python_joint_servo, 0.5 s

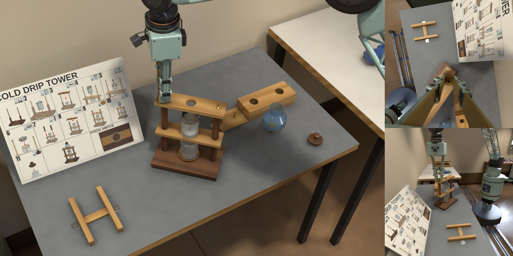R joints -3 39 79 0 62 -41, 909 45 293, 0 0 -100, 70 -71 0, 27. Torso joints 27. Base. Camera 300 893 1275, 35 -58 -74, -84 -54 3
arm.servo_j([-0.052, 0.679, 1.380, -0.004, 1.082, -0.724])
arm.gripper.move(0.027)
torso.move(0.027)
base.move(0.000, 0.000, 0.000)

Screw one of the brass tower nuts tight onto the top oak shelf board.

arm.servo_j([-0.052, 0.680, 1.377, -0.004, 1.086, 0.101])
arm.gripper.move(0.021)
